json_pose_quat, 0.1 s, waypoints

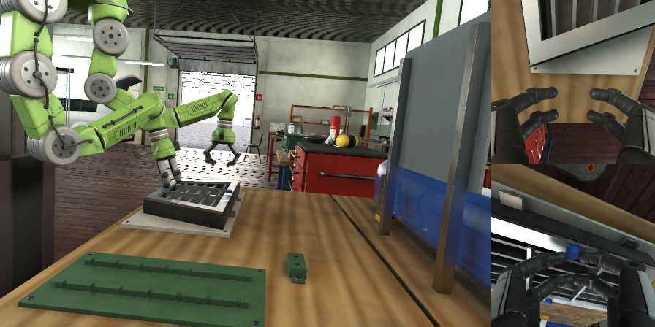R 340 111 63, 31 7 -95, -37 93 -6, 15, tips 18 -15 129, 18 15 129, -18 6 130, -18 -6 130. L 452 384 100, -2 0 -100, -100 -1 2, 42, tips 18 29 130, 18 -29 131, -18 -29 131, -18 29 131. Base. Camera 633 -995 288, -6 99 -12, 99 7 8
{"right": {"position": [0.340, 0.111, 0.063], "rotation": [0.163, -0.190, 0.968, 0.003], "gripper": 0.015, "thumb": [0.018, -0.015, 0.129], "index": [0.018, 0.015, 0.129], "middle": [-0.018, 0.006, 0.130], "ring": [-0.018, -0.006, 0.130]}, "left": {"position": [0.452, 0.384, 0.100], "rotation": [0.009, 0.710, -0.704, -0.007], "gripper": 0.042, "thumb": [0.018, 0.029, 0.130], "index": [0.018, -0.029, 0.131], "middle": [-0.018, -0.029, 0.131], "ring": [-0.018, 0.029, 0.131]}, "base": [0.000, 0.000, 0.000]}

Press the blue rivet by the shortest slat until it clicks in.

{"right": {"position": [0.339, 0.110, 0.067], "rotation": [0.162, -0.186, 0.969, 0.003], "gripper": 0.000, "thumb": [0.018, -0.003, 0.124], "index": [0.018, -0.001, 0.121], "middle": [-0.018, -0.008, 0.121], "ring": [-0.018, 0.008, 0.121]}, "left": {"position": [0.453, 0.384, 0.100], "rotation": [0.009, 0.707, -0.707, -0.009], "thumb": [0.018, 0.028, 0.130], "ring": [-0.018, 0.028, 0.131]}, "base": [0.000, 0.001, 0.000]}
